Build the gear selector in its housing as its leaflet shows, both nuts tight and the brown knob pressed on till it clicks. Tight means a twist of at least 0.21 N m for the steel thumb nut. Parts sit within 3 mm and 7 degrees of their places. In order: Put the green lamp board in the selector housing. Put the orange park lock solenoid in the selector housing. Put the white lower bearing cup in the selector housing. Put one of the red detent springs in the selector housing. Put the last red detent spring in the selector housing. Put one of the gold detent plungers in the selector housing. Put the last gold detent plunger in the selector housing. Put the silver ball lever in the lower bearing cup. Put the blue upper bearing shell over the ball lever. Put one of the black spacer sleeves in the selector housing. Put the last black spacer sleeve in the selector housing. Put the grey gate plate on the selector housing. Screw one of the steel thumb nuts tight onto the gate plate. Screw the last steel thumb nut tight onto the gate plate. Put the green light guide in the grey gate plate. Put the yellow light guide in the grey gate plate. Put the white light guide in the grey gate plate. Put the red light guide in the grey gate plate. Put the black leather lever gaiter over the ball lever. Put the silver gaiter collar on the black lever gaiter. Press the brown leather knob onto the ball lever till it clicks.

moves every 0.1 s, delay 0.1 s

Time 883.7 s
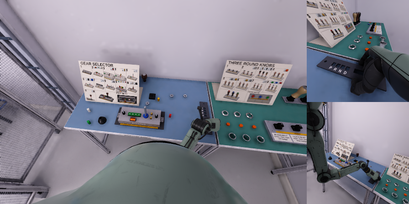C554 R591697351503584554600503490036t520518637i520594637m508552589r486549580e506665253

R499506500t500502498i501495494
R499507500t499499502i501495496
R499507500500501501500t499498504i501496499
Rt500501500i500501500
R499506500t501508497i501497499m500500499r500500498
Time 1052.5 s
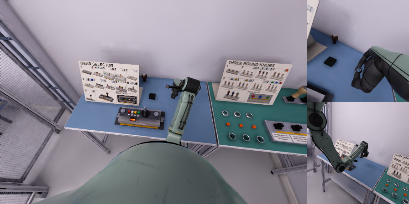C554 R529663385480598504514498599010t522535629i524575630m508553577r486551569e515656285

R453492469498493501500
R452492470499493501500
R452492470499493501500
R453493470499493501500
R458496473499494501500
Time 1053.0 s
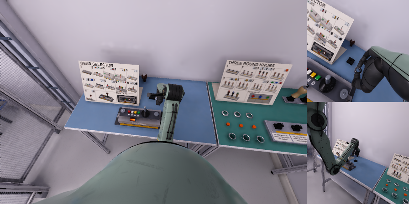C554 R503658368480598501503499600010t522535629i524575631m508553577r486551567e506661275

R464498477499495501500
R475503484499496501500
R485507491
R493506496
R498503499500499501500t501504498i501494497m500501499r500501500
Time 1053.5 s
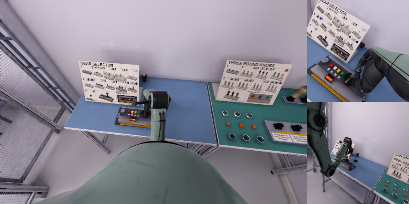C554 R486658357480598499496500600010t522535629i524575631m508553577r486551567e501663267

Rt501502499i501496498m500501500r500500501
Rm500500501r500500502
Rm500499503r500499502
Rt500503498i501495498r500499502
hold
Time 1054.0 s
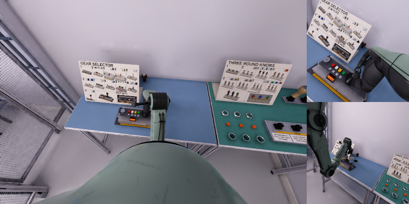C554 R486659357479598499495500600010t523535629i524575631m508553577r486551569e501663266

hold
R501502500
R501503499
R501504499
R500505500
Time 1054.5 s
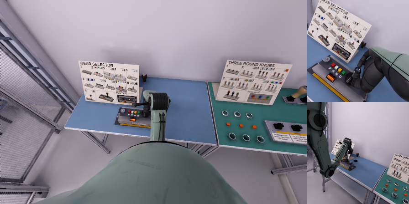C554 R486659357479598499495500600010t523535629i524575631m508553579r486550570e501663265

R500505500
R500505500
R500505500
R500506500501500499500
R500509500
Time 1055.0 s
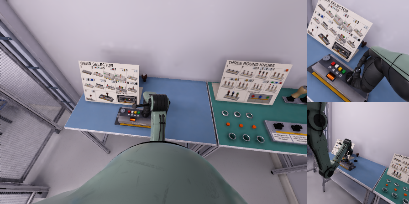C554 R486662357479598499495500600010t523535629i524575631m508553579r486550570e501664263

R499513499500500500500t499503499
R499517500t499502499
R500518500
R500514500
R500509500
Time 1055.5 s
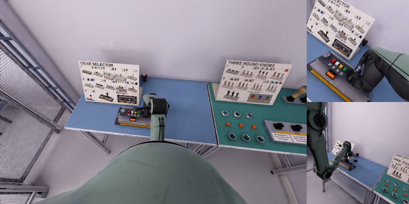C554 R486669357479598499495500600010t522535629i524575631m508553579r486550570e501665258

hold
Rt500503499i501494497
Ri501493497m500500499r500500499
Rt500504499m500501498r500501498
R500500500t500505498i501492496
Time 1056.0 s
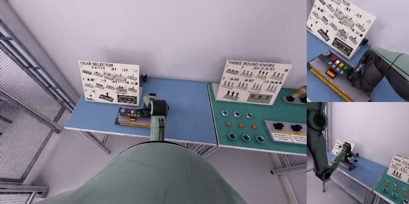C554 R486671357479598500495499600010t523535628i524575631m508553579r486550570e501665256

Rm500501498
Rr500500499
Ri501492497
R500500500
hold
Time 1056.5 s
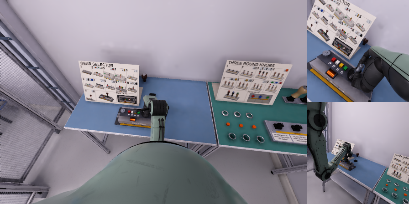C554 R486671357479598500495499600010t523535629i524575631m508554576r486551568e501665256

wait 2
Rt500505498
R500501500t500502499i501496498
R500502500t500499500i500500501
R500503500i500501500
hold
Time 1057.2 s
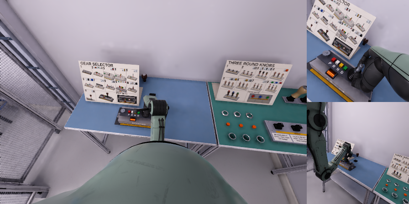C554 R486671357479598500495499600011t523535629i524575631m508554576r486551568e501665256

Rt500498500i500501499
Rt500498500i500502500
Rt500494501i499506500m500500501r500499501
Rt500493501i499508499m500499506r500498506
Rt500496500i499505499m500500507
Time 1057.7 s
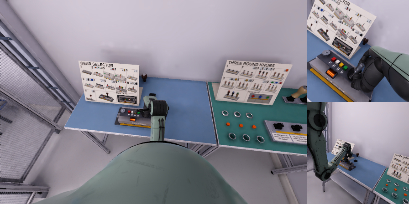C554 R486672357479598500495499600015t523532629i523578631m508554576r486551568e501665256

Rt500500499m500500507r500499507
Rm500500507r500499506
Rm500499506r500499505
R500493500r500500503
R500482500r500500502
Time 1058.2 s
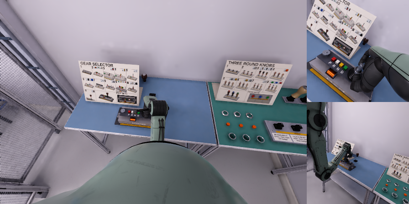C554 R486672357479598500495499600021t523528629i522584631m508553587r487548578e501665256

R500475500m500500501
R500472500
R500479500
R500491500
hold
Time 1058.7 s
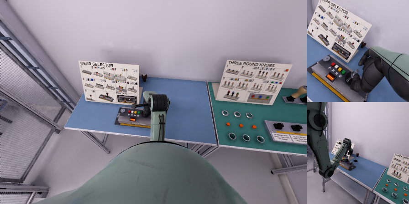C554 R486660356479598500495499600021t523529628i523584631m508553589r487548580e501664264

hold
hold
Rt500498504i500505507m499500506
Rt500486516i501519517m498504526
Rt502470520i503532518m498531551
Rt500468514i507532510m501560552
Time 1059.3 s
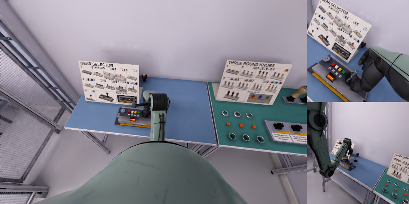C554 R486660357479598500495499600036t523521639i522597644m506553607r487548580e501664264

Rt498473504i505517503m502567532
Rt496486499i505508499m501538509
Ri503503500m501520500
Rt498498499i502503499
hold
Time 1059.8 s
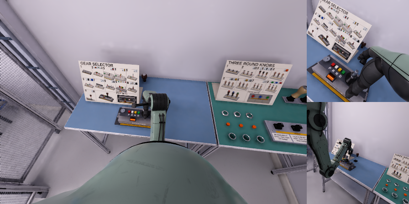C554 R486660357479598500495499600115t520488648i530624649m508623650r487548580e501664264

hold
hold
hold
R508492508500499499500t500508502i500493501m500496500
R516484517500497498500t500512502i500490501m500493500
R523483531500493496500t500514501i500488501m500490500
